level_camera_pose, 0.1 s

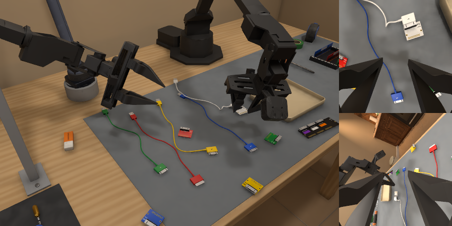R -30 341 518, 90 32 -29, -41 85 -33, 39. L 186 441 588, -19 95 26, 98 16 11, 39. Camera 498, 0 61 79, 100 1 0
R492585380590532471459585467039 L546610397481595526598516511039

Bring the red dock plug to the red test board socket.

R492586381592531477463588470039 L543609392480596518598520500039
